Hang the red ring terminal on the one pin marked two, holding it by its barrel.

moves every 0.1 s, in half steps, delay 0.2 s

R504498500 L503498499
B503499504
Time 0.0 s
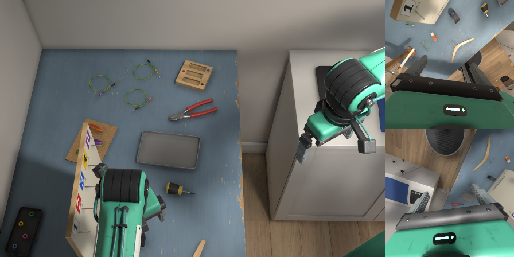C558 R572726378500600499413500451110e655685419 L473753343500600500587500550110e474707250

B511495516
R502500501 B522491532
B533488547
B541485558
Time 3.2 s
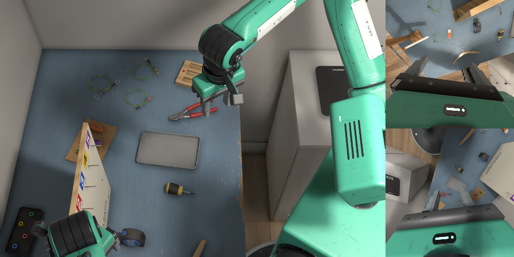C558 R517745416499600498411498454050e587693479 L454754321500600500556500583110e495707238

R481536540495560502500
R481536540497560501500
R481536540497562501500
R482534538496560500500e503504503
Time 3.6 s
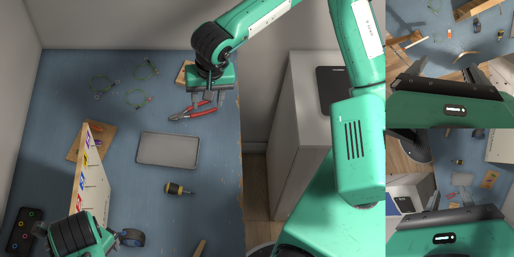C558 R512753424497600496400497496050e589694481 L454753321500600500556500583110e495707238

R482536538496560500500e503502503
R481536540496560500500e501504503
R481536540494562500500e498506504
R481534540494560500500
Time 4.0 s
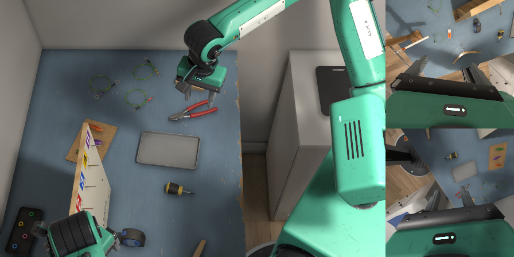C558 R507761432495600495409498540050e590695482 L454753321500600500556500583110e495707238

R479534539494560500500
R480536537494560500500
R482536538494560500500
R481536540494560500500e490502498
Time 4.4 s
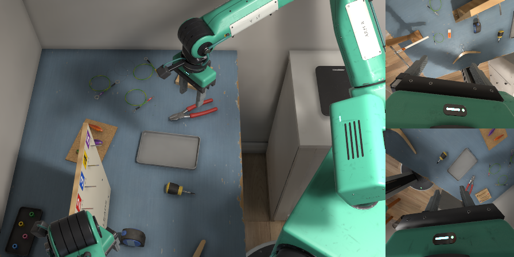C558 R503769441493599492435502576050e590696483 L454753321500600500556500583110e495707238

R481536540494560500500
R480534537494560498500
R482536538493560497500
R481536540492560499500e485530515
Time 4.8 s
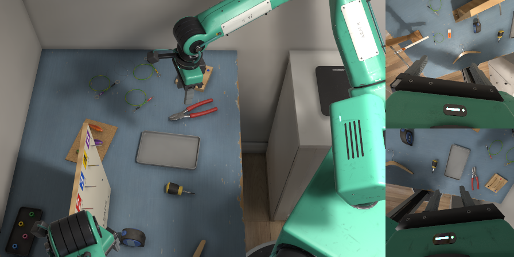C558 R497778450491599491480507598050e588698483 L454753321500600500556500583110e495707238

R481536540492560499500e487538521
R481536540493560497500e485546524
R481536540491560496500
R479536539491560496500e485538515
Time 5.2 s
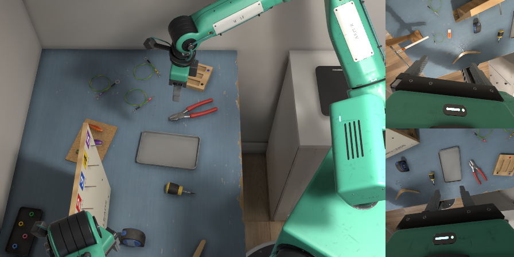C558 R493786458489599490524513596050e585704487 L454753321500600500556500583110e495707238

R480534537491560496500e485540515
R482536538491560496500
R481536540491560496500e485534511
R481536540491558496500e486542513
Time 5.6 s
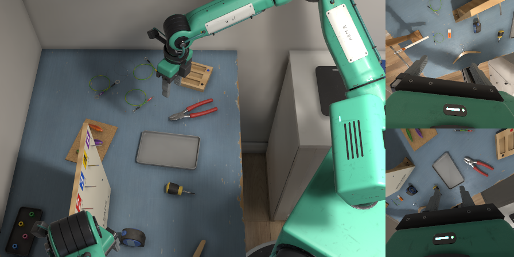C558 R488795466488598488564517575050e583712490 L454753321500600500556500583110e495707238

R481536540491560496500
R480536537489560495500
R480534537489560495500e481534505
R480534537489558495500e483544510
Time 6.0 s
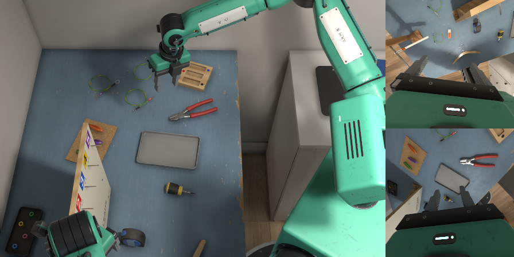C558 R484802473486598487588519544050e581717491 L454753321500600500556500583110e495707238

R481536540489558495500
R481538540487560495500
R479536539488560493500
R479536539488560493500e478546501
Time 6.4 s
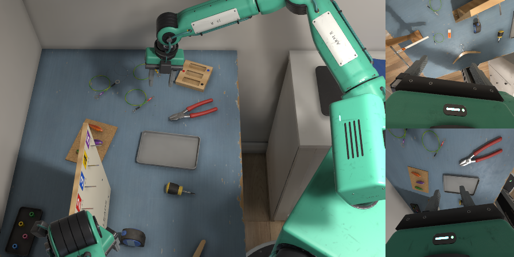C558 R478811483484597484599516495050e576726493 L454753321500600500556500583110e495707238

R478540543488558493500e478554501
R478548547487558495500
R474558552490558493500
R471570553490554493500
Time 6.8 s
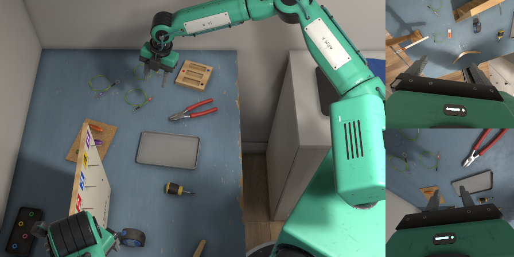C558 R474818490483597483590509458050e573733493 L454754321500600500556500583110e495707238

R472584551491542496500
R476594546494528498500
R484598532498514499500
R490594519500504500500
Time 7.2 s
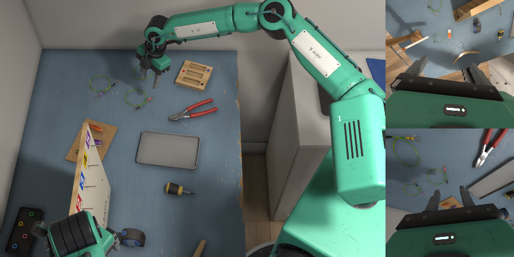C558 R467838503481597482568500427050e562750489 L454753321500600500556500583110e495707238

R496574509
R502552501
R503524499
hold
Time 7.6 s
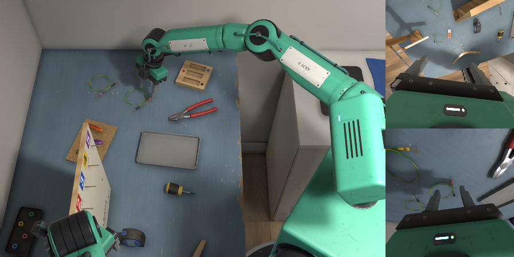C558 R466853505481597482567499426050e557762485 L453753321500600500556500583110e495707238

hold
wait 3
R506496500
hold
hold
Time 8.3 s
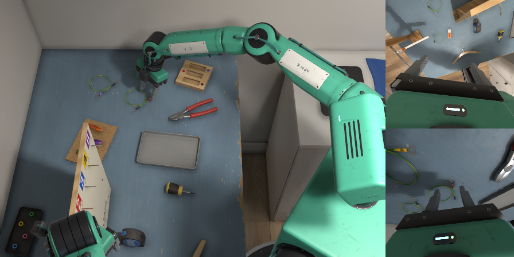C558 R466855505481597483567500426050e557765484 L454753321500600500556500583110e495707238

hold
R503500497500500500463
R506504496500498500500
R508508497
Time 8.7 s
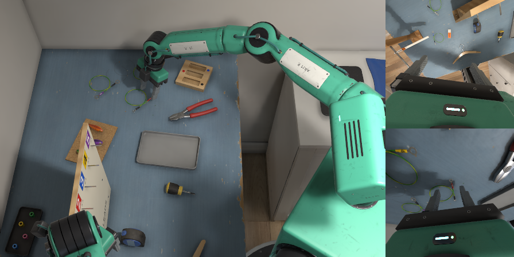C558 R466855505481597483567500426050e557764484 L454753321500600500556500583110e495707238

R507508499499498502500
R506508496
R506508496500498500500
R506510496500496500500
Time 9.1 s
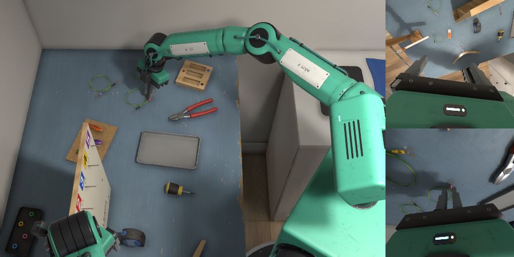C558 R467857505481596482568500427013e558765485 L454753321500600500556500583110e495707238

R506510496
R506508496
R503508497
R500508496
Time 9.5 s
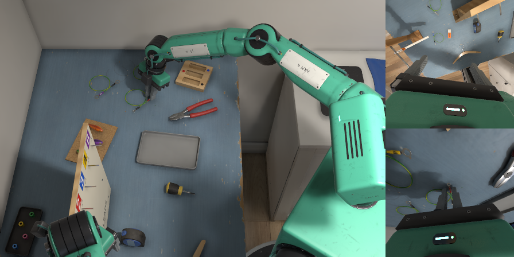C558 R467859504481596482570500428013e558766485 L454753321500600500556500583110e495707238

R498508495
R498506495
R498506495
R503498499
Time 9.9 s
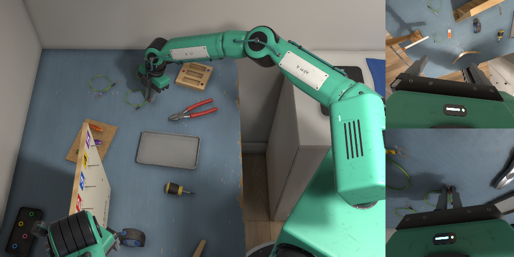C558 R467861503481597482569500428013e557768483 L454753321500600500556500583110e495707238

hold
R504498502
hold
hold
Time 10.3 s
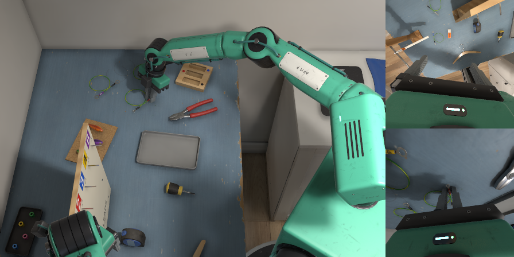C558 R467861503482597482569500428013e557768483 L454754321500600500556500583110e495707238

hold
R502498501500498500487
hold
hold
hold
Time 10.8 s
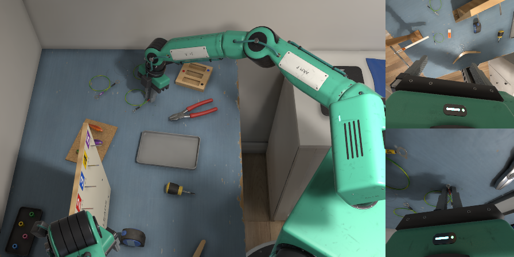C558 R467861503482597482570500429004e556768483 L454753321500600500556500583110e495707238

hold
hold
R503480497
R502456494
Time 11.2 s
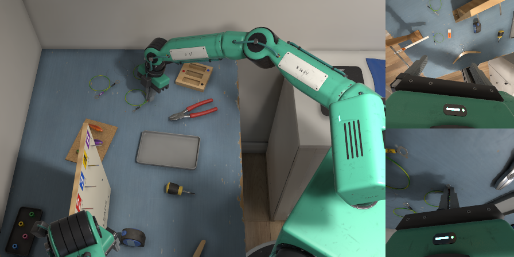C558 R467861503482597482570500429004e556768483 L454753321500600500556500583110e495707238

R501426492
R503408488502498501500
R502394486502490505500
R500388485503482508500
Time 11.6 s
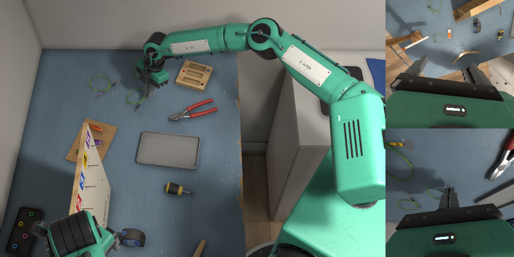C558 R466850502481597482570500429004e558762486 L454753321500600500556500583110e495707238

R499386487507470514500
R497386486510462517500
R498390484514456523500
R497392481517450527500
